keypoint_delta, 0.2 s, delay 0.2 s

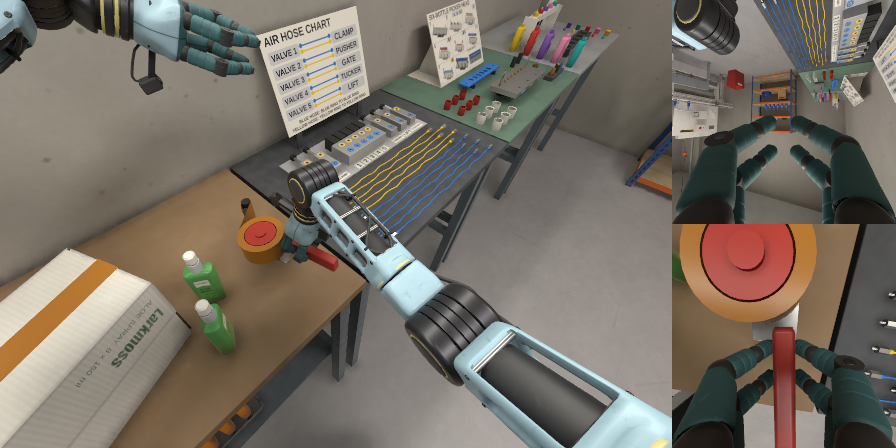R -75 555 412, -17 98 11, 54 0 84, 16, tips 18 -16 131, 19 16 131, -19 16 130, -19 -15 130. L -133 165 476, 83 42 37, -41 0 91, 14, tips 18 15 131, 19 -16 131, -19 -15 131, -19 15 131. Base. Head 0 49. Camera 648, 0 75 66, 100 0 0

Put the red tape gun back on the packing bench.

R501534499505499514489499489t500522490i501470483m501469484r501532481 L501500500497500504501500495t501500500i500499500m500500500r500500500 B500500500 E500500
